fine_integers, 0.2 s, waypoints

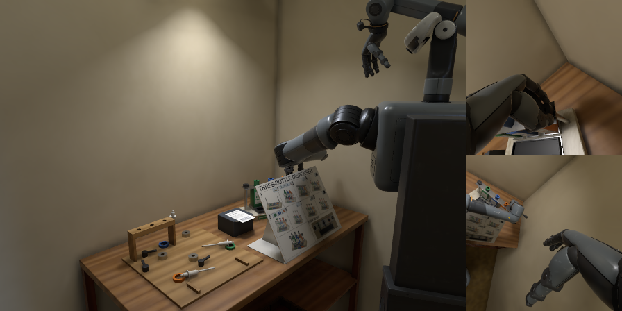R 386 116 691, -7 -39 -92, 89 39 -23, 96, tips 17 -13 122, 29 106 123, 6 107 125, -18 107 121. L 655 438 169, 0 1 -100, -54 -84 -1, 21, tips 17 -27 123, 25 -64 124, 6 -64 125, -13 -40 61. Base. Camera -967 267 653, 93 29 -23, 29 -96 -1
38561,11627,69095,15550,24865,-5616,9600,1684,-1275,12192,2906,10602,12347,560,10705,12460,-1798,10684,12107,65478,43781,16855,-30020,8863,109,2077,1724,-2702,12348,2508,-6413,12404,560,-6445,12454,-1323,-4031,6097,0,0,0

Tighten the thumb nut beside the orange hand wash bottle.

38699,11679,69052,15547,24860,-5629,9600,1682,-1267,12195,2905,10594,12351,560,10697,12462,-1797,10676,12109,65526,43888,16748,-27381,15147,204,563,1824,-4602,11748,2412,-5759,12228,560,-5573,12174,-1321,-4031,5893,4,1,4
